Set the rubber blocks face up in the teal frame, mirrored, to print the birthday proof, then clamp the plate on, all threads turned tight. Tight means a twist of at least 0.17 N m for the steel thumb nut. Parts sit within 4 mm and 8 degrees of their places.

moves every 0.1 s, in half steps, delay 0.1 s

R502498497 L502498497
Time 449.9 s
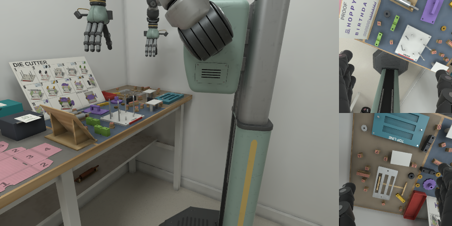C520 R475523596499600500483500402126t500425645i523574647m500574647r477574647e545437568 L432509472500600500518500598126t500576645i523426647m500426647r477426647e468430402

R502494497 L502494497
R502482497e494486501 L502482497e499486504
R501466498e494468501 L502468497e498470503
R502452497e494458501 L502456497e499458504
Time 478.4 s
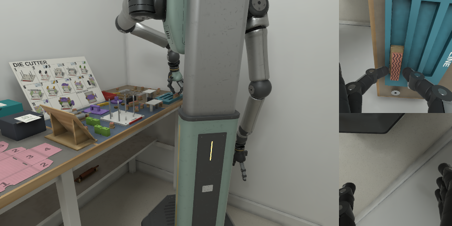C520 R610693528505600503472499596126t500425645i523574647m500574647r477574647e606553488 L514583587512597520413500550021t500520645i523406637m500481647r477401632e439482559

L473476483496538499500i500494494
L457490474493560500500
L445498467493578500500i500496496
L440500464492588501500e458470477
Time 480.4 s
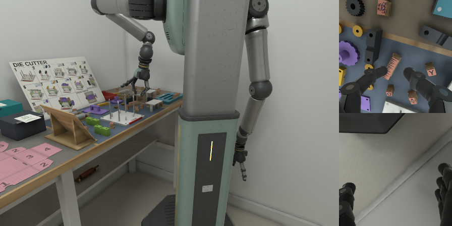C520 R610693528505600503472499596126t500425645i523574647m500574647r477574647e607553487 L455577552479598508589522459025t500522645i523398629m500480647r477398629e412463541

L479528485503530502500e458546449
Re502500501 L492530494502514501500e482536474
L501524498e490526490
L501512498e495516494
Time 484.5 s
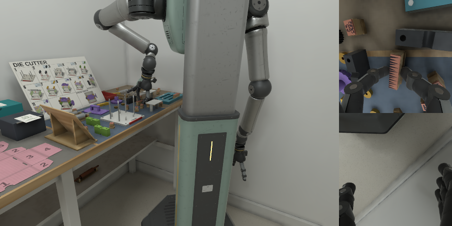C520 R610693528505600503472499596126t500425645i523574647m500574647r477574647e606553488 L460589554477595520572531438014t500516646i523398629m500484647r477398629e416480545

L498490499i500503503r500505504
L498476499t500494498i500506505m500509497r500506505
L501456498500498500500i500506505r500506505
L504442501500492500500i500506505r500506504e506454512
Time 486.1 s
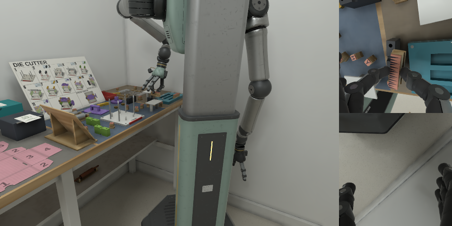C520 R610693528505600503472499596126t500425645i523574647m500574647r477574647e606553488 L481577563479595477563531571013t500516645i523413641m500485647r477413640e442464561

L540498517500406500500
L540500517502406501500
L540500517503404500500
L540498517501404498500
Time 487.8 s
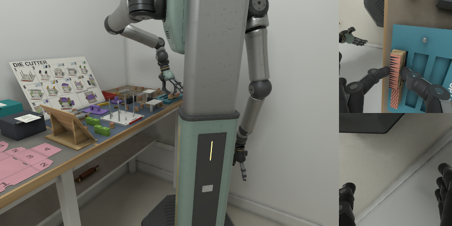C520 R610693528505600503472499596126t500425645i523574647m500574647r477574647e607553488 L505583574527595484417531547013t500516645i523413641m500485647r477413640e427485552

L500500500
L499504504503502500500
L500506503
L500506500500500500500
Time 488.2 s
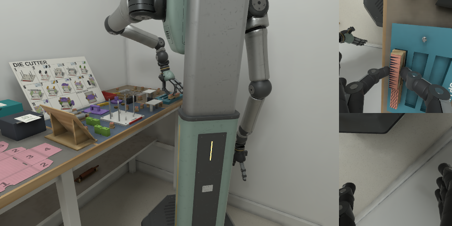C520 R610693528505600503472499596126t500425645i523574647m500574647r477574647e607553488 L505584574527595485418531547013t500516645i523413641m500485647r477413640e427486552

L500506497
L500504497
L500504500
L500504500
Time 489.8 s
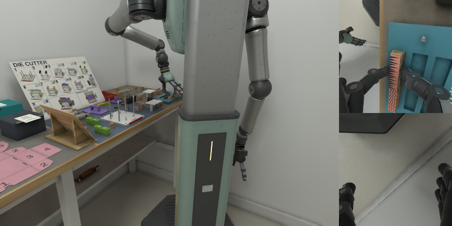C520 R610693528505600503472499596126t500425645i523574647m500574647r477574647e607553488 L505586574527595485418531547013t500516645i523413641m500484647r477413640e427487552

hold
Lt500502500m500499499
Lt500503500
Lt500505500m500497499
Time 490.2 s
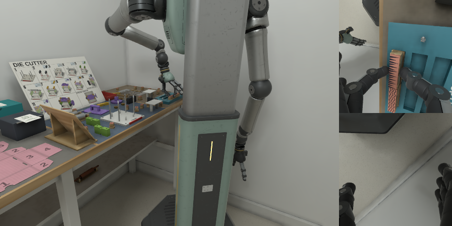C520 R610693528505600503472499596126t500425645i523574647m500574647r477574647e607553488 L505586574527595485418531547016t500516645i523413641m500482647r477413640e427487552

Lt500506501
Lt500506501m500499500
Lt500506501
L498494499t500506501
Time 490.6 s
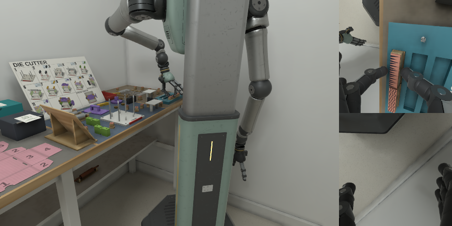C520 R610693528505600503472499596126t500425645i523574647m500574647r477574647e607553488 L505586574527595485418531547020t500518645i523413641m500480646r477413640e427487552

L498486499
L498476499t500504500i500497498m500499500r500497498
L498466499t500501500i500491494r500491494
L501464498t500499499i500488492r500489493
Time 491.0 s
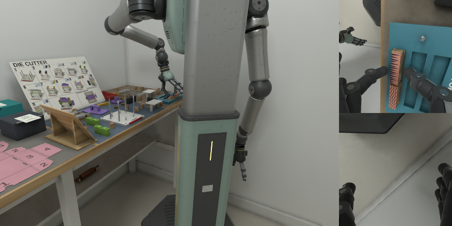C520 R610693528505600503472499596126t500425645i523574647m500574647r477574647e607553488 L505583575527595485418531547025t500523645i523413641m500481646r477413640e427485551

L501468498t500498500i500489492r500489492
L500480497i500492494r500492494
Li500495496r500495496
Lt500499500r500497497
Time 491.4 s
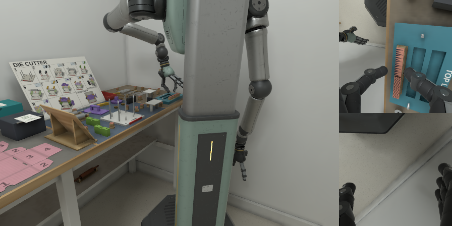C520 R610693528505600503472499596126t500425645i523574647m500574647r477574647e607553488 L505577574527595485418531547025t500522645i523401632m500480646r477401632e426482551

hold
L501498498i500499499
Lr500498498
Lr500498498
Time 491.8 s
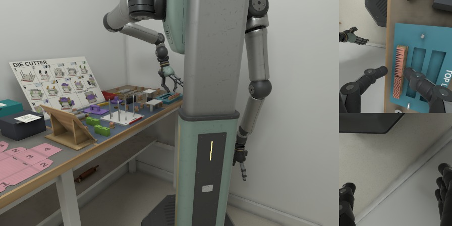C520 R610693528505600503472499596126t500425645i523574647m500574647r477574647e607553488 L505577574527595485418531547024t500522645i523398630m500480646r477402633e426482551

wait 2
Lr500498498 B504500505
B514501519
B526501536
B532502544
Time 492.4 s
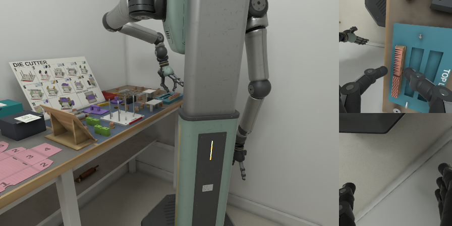C520 R609693532505600503469499595126t500425645i523574647m500574647r477574647e606553492 L503576575527595486416531546024t500522645i523398629m500480646r477404635e423482551

L495502506 B530502539
B518501523
hold
hold
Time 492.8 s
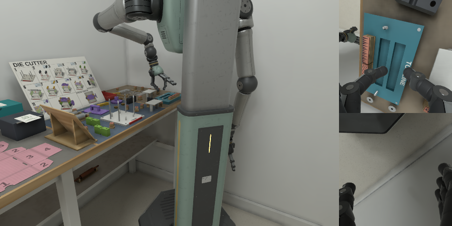C520 R598693552505600503459500591126t500425645i523574647m500574647r477574647e600553511 L487578585529595488412532536024t500522645i523398629m500480646r477404635e413482550

hold
hold
hold
hold
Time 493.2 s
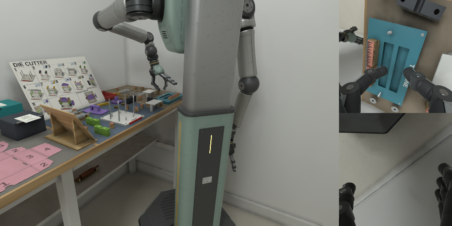C520 R599692550505600504460499591126t500425645i523574647m500574647r477574647e600553510 L489576582529595489412531537024t500522645i523398629m500480646r477404635e413482550

hold
hold
hold
hold
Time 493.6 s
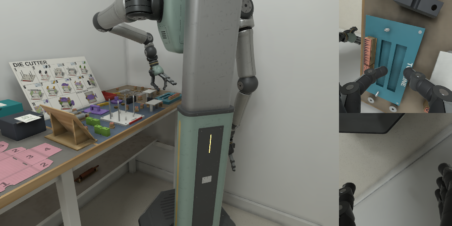C520 R599693551505600503459499591126t500425645i523574647m500574647r477574647e600553510 L489577583529595488412531536024t500522645i523398629m500480646r477404635e413482550

L500496500
L500492500
L499486502500502500500
L496484505502508501500
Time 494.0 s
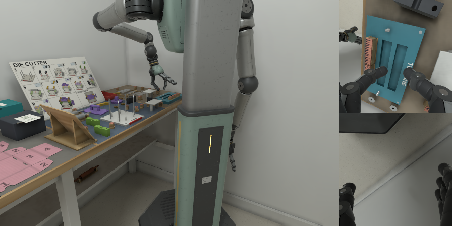C520 R599693551505600503459499591126t500425645i523574647m500574647r477574647e600553510 L489576583529595488412531536024t500522645i523398629m500480646r477404635e413482550

L489488522505522504500
L480492545506538505500
L472496569510556507500
L466500584513570509500
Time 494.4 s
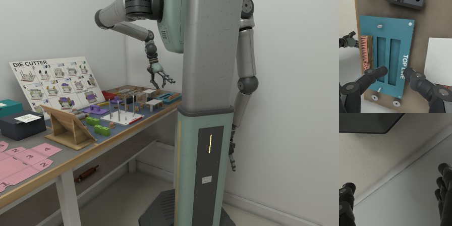C520 R599693551505600503459499591126t500425645i523574647m500574647r477574647e600553510 L486574588525596487419528551024t500522645i523398629m500480646r477404635e416478553

L462500589515578506500
L460498589518582503500e564460542
L457498590519582501500
L457500593518582499500
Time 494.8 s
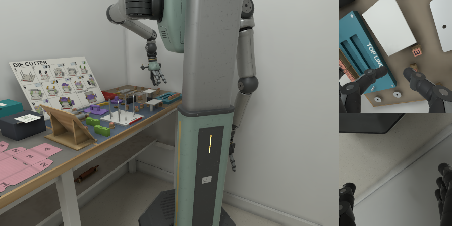C520 R599693551505600503459499591126t500425645i523574647m500574647r477574647e600553511 L478574608513598487458518589024t500522645i523398629m500480646r477404635e430470563

L458502588518580496500
L460502585516576495500
L467508570513562492500
L476518550509546494500
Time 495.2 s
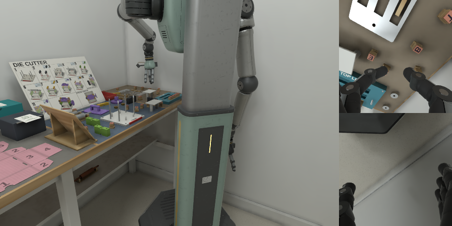C520 R599693551505600503459499591126t500425645i523574647m500574647r477574647e600552511 L469574628510599493516506599024t500522645i523398629m500480646r477404635e443468568

L486532527507526498500e534548508
L494540508504512498500e523554502
L497534498e516540499
L498520496
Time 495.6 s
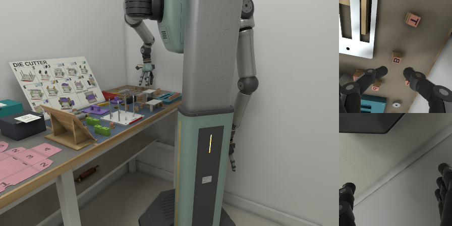C520 R599693551505600503459499591126t500425645i523574647m500574647r477574647e600553510 L466580636512599495539500592024t500522645i523398629m500480646r477404635e451476570

hold
hold
hold
L500498497
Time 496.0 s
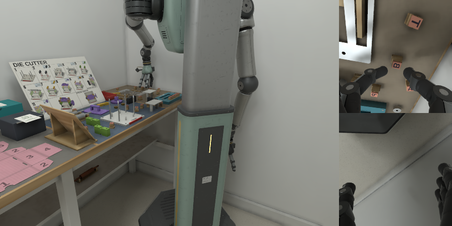C520 R599693551505600503459499591126t500425645i523574647m500574647r477574647e600553511 L466583636511599495539500592024t500522645i523398629m500480646r477404635e451479570

L500500497
L500506497
L501510498
L500514500
L501516498
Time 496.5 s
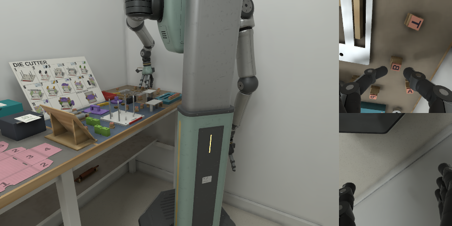C520 R599693551505600503459499591126t500425645i523574647m500574647r477574647e600553511 L466585636511599495539500592024t500522645i523398629m500480646r477404635e453480570

L501516496
L498512496t500498500m500501500r500493494
L497506498t500494500m500505500
hold
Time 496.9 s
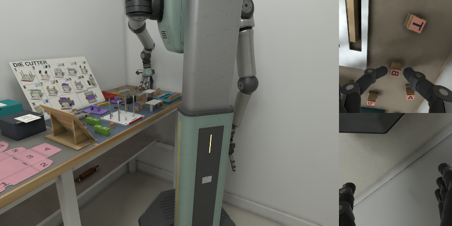C520 R599693551505600503459499591126t500425645i523574647m500574647r477574647e600553511 L466588636511599495539500592023t500521645i523398629m500480646r477403634e455483570

Lt500494500m500505500
Lt500494500m500505500
Lt500499499m500502499
Lt500496498i500502502m500507497r500501500
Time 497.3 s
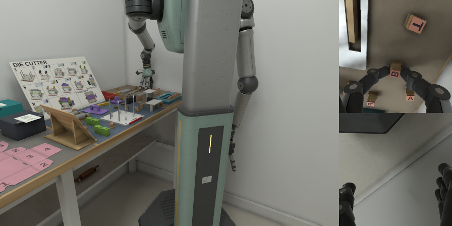C520 R599693551505600503459499591126t500425645i523574647m500574647r477574647e600553511 L466588636511599495539500592014t500516646i523398629m500484647r477399631e455484570

L501490496i500505505r500503503
L501478496t500495498i500506505m500508497r500505504
L499458494i500506505m500507498
L501446491500496500500i500505504r500503502
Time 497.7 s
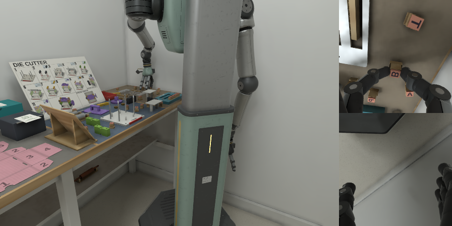C520 R599693551505600503459499591126t500425645i523574647m500574647r477574647e600553511 L466585636511599495539500592013t500516645i523402633m500485646r477403634e454482570

L517456480500482500500i500505504r500504503
L533472465500464500500r500505503
L552486449500444500500
L566492437500430500500i500500499r500504502
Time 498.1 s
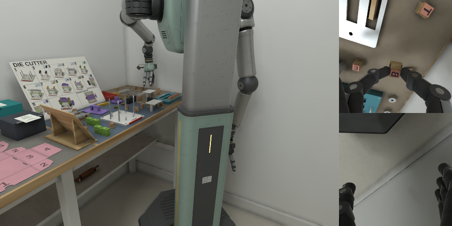C520 R599693551505600503459499591126t500425645i523574647m500574647r477574647e600553511 L471578631512599498520500598013t500516645i523407637m500485646r477408638e444474568

L573496430500424500500i500499499r500504503
L579496429500420500500
L579496429500418500500i500504502r500503502
L579496429500418500500
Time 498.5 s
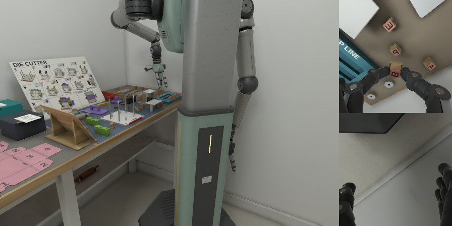C520 R599693551505600503459499591126t500425645i523574647m500574647r477574647e600553511 L487577616511599505463500593013t500516645i523407637m500485646r477412640e433478564

L576498429500418500500r500500499
L576500429500420500500i500503502r500500499e530526510
L566498439500430500500e540504517
L553498452498446499500e540484519
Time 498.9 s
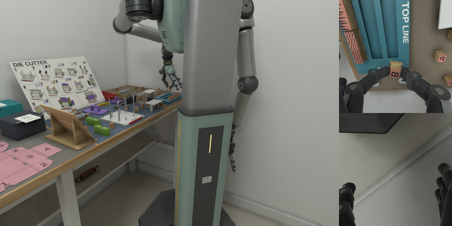C520 R599693551505600503459499591126t500425645i523574647m500574647r477574647e600553510 L504577602507599510418500557013t500516645i523412640m500485646r477414640e435485564

L531502468498466499500e531482515
L515506483498484499500e514486508
L502504494
L498502496500498500500
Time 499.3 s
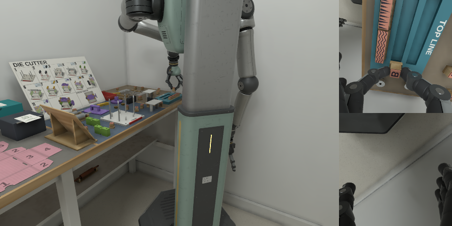C520 R599693551505600503459499591126t500425645i523574647m500574647r477574647e600553510 L510578596504599511407500538013t500516645i523413641m500485646r477414640e441482567

hold
hold
hold
hold
L498500499
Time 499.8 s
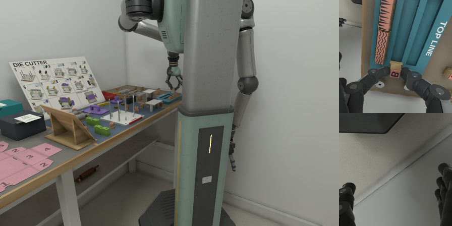C520 R599693551505600503459499591126t500425645i523574647m500574647r477574647e600553510 L510578596504599511407500537013t500516645i523413641m500485646r477414640e442482567

L497500498
hold
hold
hold
L496504499499502494500
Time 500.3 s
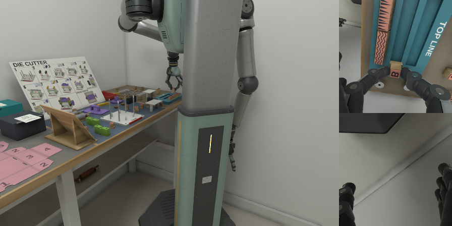C520 R599693551505600503459499591126t500425645i523574647m500574647r477574647e600553511 L509579596504599511407500537013t500516645i523413641m500485646r477414640e441482567

L494510501497504490500
L492516501494504488500
L493518500492504487500
L494514498494504488500
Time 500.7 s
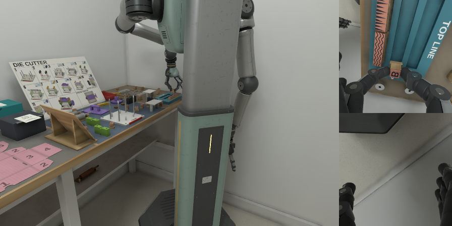C520 R599693551505600503459499591126t500425645i523574647m500574647r477574647e600553511 L509581597511599507408508539013t500516645i523413641m500485646r477414640e438484565

L497508500496502492500
hold
hold
hold
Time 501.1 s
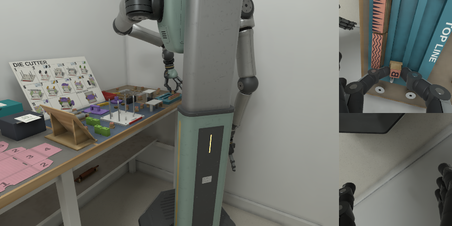C520 R599693551505600503459499591126t500425645i523574647m500574647r477574647e600553510 L508583597516599504409513540013t500516645i523413641m500485646r477414640e435486563

L500500497501504498500
L501502498
L500504497500502500500
L500506497
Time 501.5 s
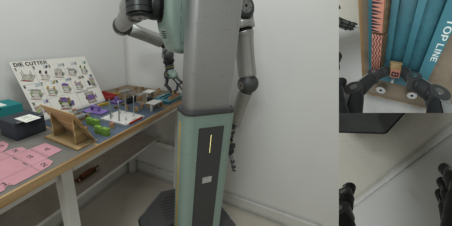C520 R599693551505600503459499591126t500425645i523574647m500574647r477574647e600553510 L509584597517598504410514542013t500516645i523413641m500485646r477414640e435486563

L500506497
L501506498
L500504500
L500504500
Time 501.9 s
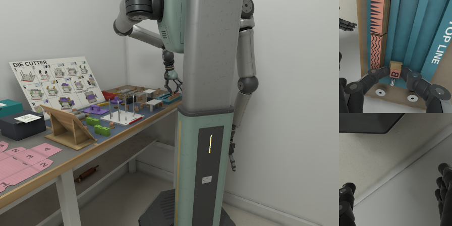C520 R599693551505600503459499591126t500425645i523574647m500574647r477574647e600553510 L509585597517599504410513542013t500516645i523413641m500485646r477414640e436487563

L500502500
L500500500
hold
hold
Lt500497499m500505498
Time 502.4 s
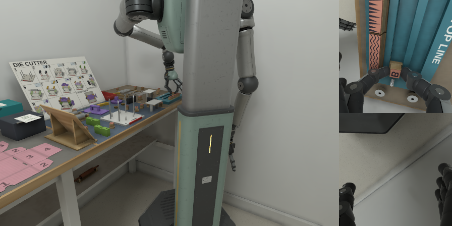C520 R599693551505600503459499591126t500425645i523574647m500574647r477574647e600553510 L509586597517599504410513542013t500516645i523413641m500485646r477414640e436487563

Lt500499500m500502500
L498500499t500501500m500499500
hold
Lt500501500m500499500
Lt500501500
